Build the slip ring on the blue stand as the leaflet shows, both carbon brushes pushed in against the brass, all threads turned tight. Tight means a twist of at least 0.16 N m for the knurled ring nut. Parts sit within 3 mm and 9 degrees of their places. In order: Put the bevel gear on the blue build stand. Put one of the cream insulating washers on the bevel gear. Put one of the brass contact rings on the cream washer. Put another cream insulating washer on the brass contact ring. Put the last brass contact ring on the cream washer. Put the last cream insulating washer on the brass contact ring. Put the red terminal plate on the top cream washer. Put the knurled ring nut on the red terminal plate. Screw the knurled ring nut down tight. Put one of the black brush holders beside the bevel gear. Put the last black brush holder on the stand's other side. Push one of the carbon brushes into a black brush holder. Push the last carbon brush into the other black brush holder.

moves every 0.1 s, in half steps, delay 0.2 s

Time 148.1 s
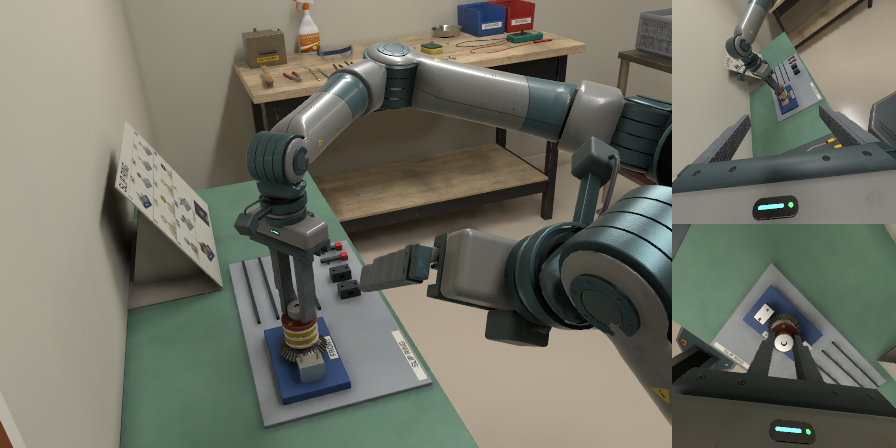C527 R467643451500600500427500569032e514567523 L511584375466556575591540511128e584610301

hold
hold
R504498502500526500500e499494493
R504498502500554500500
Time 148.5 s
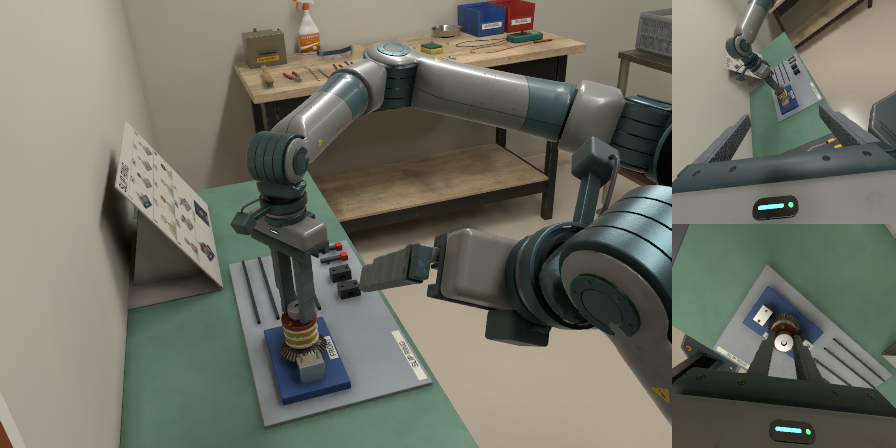C527 R467643451500600500429500570032e514567523 L511584375466556575591540511128e584610301

R504498502500576500500
R504498502500582500500
R504498502500584500500
R504498502500584500500
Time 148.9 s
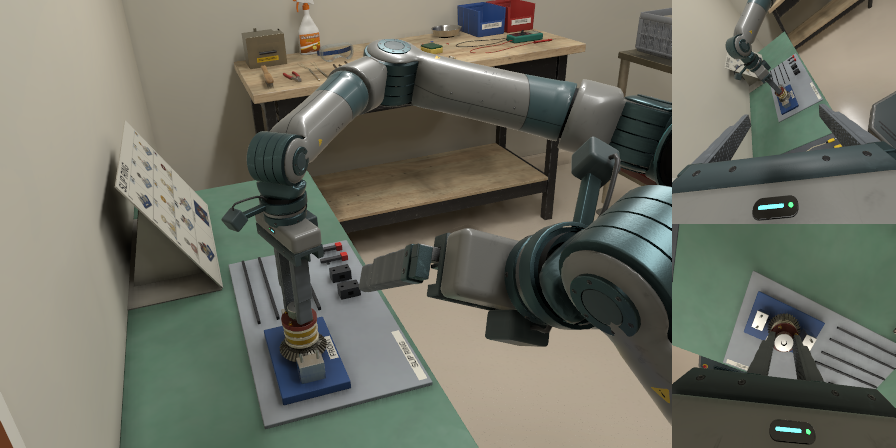C527 R467643451499600500452500588032e514566522 L511584375466556575591540511128e584610301

R504498502500586500500e500490491
R504498502500584500500
R504498502500568500500
R503498499500484500500
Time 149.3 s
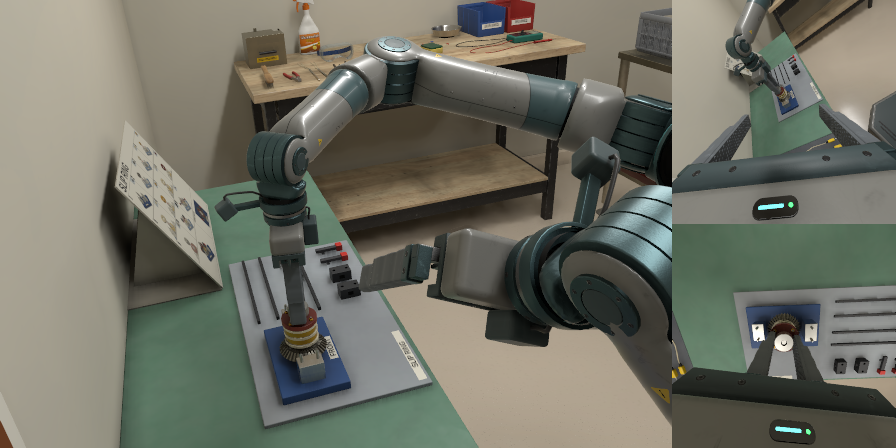C527 R467643451500600500498500600032e514565522 L511584375466556575591540511128e584610301

hold
hold
hold
hold
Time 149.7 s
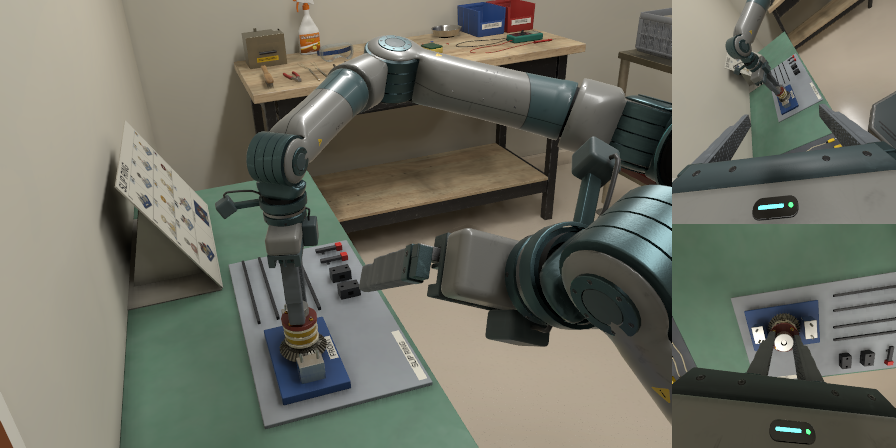C527 R467643451500600500499500600032e514565522 L511584375466556575591540511128e584610301

R502498501500518500500
R504498502500540500490
R502498501500560500500
R502498501500564500510
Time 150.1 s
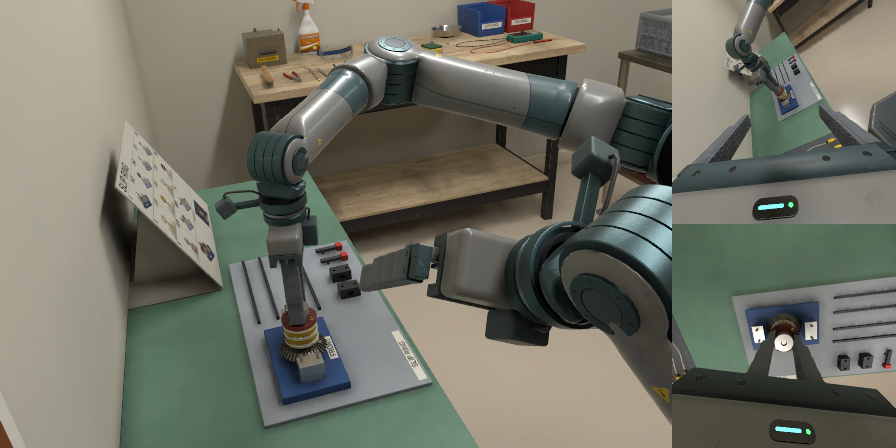C527 R467643451500600500501500600032e514565522 L511584375466556575591540511128e584610301

R502498501500548500508
R503496499500528500500
R503496499
hold
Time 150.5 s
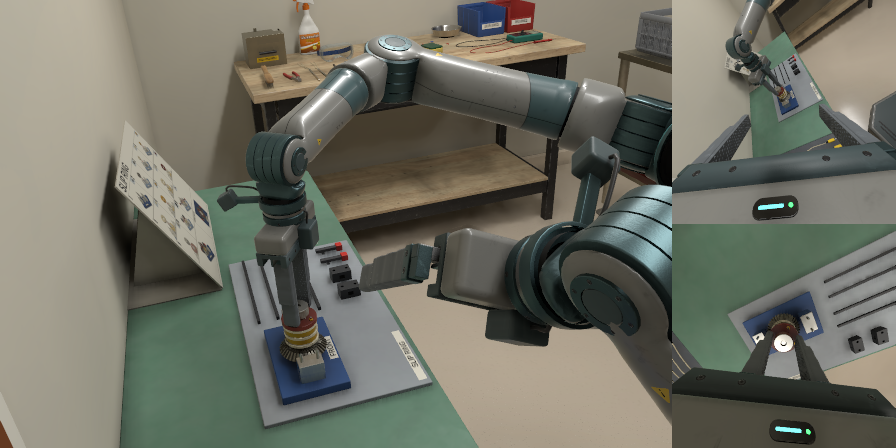C527 R467643451500600500532500595041e514564522 L511584375466556575591540511128e584610301

hold
hold
R503480499
R504462500
R505444502501498503500
